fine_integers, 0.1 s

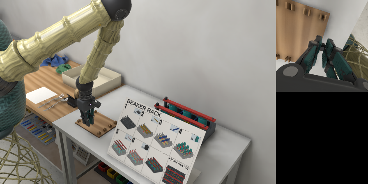R 441 -176 75, 0 0 -100, -97 -23 0, 13. Camera -37 -1252 926, 52 69 -50, 80 -59 2
44145,-17632,7509,-24640,19463,38,1336

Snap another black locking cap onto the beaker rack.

48704,-19220,9941,-24664,19493,27,24
